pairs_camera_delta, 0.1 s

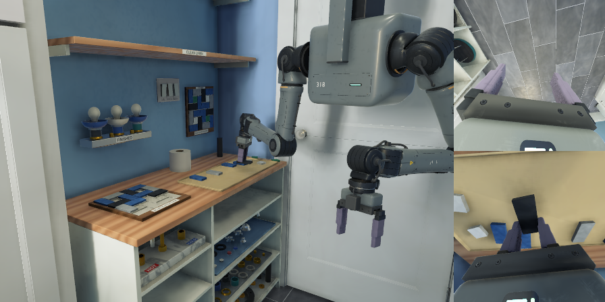R 80 41 1737, -13 95 28, -43 20 -88, 36. L 353 228 885, -4 99 12, 57 12 -81, 94. Base. Camera 465, 0 -98 -21

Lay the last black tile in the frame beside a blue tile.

R: position x=-41 y=+7 z=-33 rotation rx=-0.1 ry=+0.3 rz=+0.2 grip=-35 | L: position x=+0 y=+0 z=+0
